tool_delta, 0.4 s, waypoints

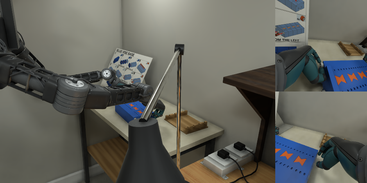R 71 540 1121, -18 93 33, 88 0 47, 20, tips 14 29 125, 24 64 125, 6 64 125, -10 40 66. L -33 555 1350, 27 67 -70, -86 -17 -49, 11, tips 17 -28 106, 18 -64 108, 7 -44 69, -10 -41 61. Base. Camera 595, 0 34 94, 100 0 0

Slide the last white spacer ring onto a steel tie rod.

R500500500500500500499t500499500i500500500m500501500r500500499 L490500482t500500500i500499500m500500504r500501504 B500500500
